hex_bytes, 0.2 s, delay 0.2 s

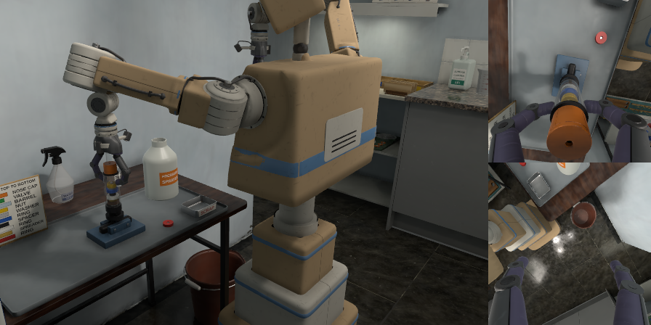R 53 244 1445, 0 100 0, -21 0 98, 126, tips 0 -74 146, 0 74 147. L -370 474 1065, 0 100 -1, 89 0 -45, 36, tips 0 26 130, 0 -27 130. Base. Camera 645, 1 35 94, 100 -2 0

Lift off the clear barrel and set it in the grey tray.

8008008008008008000008008008008008008007FD7FF76E800800800D47800800800800800800800800800
